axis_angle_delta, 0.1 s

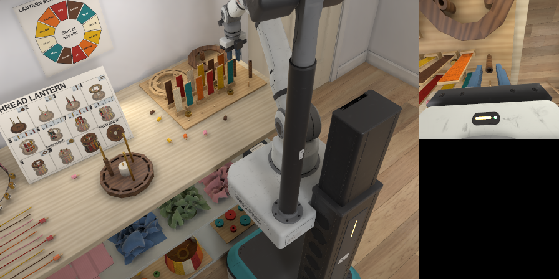R 651 -194 97, 0 0 -100, 4 -100 0, 30. Base. Camera -519 619 1092, 61 -33 -72, -56 -83 -9

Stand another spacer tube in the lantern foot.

position: 0.0 0.0 -0.5; rotation: -0.22 -0.97 -0.09 0.1
base: 0.0 0.0 0.0
